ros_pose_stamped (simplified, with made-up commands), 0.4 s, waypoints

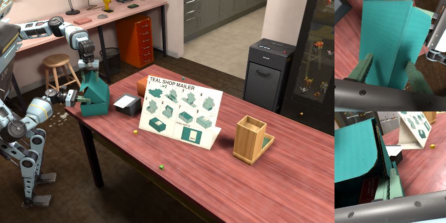R 545 -109 108, 98 -5 -17, -6 -100 -3, 2. L 561 -15 188, -9 1 -100, -100 0 9, 66. Base. Camera 869 -1564 1006, 7 81 -58, 99 -12 -3
right_pose: {position: {x: 0.5446, y: -0.1087, z: 0.1078}, orientation: {x: 0.765, y: -0.032, z: 0.643, w: 0.008}}
right_gripper: {position: 0.0022}
left_pose: {position: {x: 0.5609, y: -0.0149, z: 0.1876}, orientation: {x: 0.705, y: -0.708, z: -0.033, w: 0.029}}
left_gripper: {position: 0.0661}
base: {forward: 0.0000, left: 0.0000, turn_left: 0.000}

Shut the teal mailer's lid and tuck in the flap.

right_pose: {position: {x: 0.5456, y: -0.1087, z: 0.1085}, orientation: {x: 0.769, y: -0.032, z: 0.638, w: 0.009}}
right_gripper: {position: 0.0034}
left_pose: {position: {x: 0.5649, y: -0.0146, z: 0.1676}, orientation: {x: 0.703, y: -0.708, z: 0.038, w: -0.043}}
left_gripper: {position: 0.0583}
base: {forward: 0.0000, left: 0.0002, turn_left: 0.000}
